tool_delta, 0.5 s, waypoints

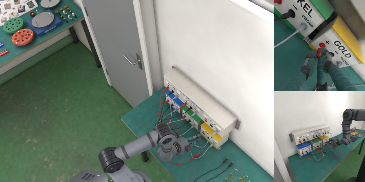R 154 1701 847, 70 47 54, 38 -88 28, 15. Base. Camera 2564, -11 80 59, 99 14 0

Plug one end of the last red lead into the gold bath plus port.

R500507511500501500486
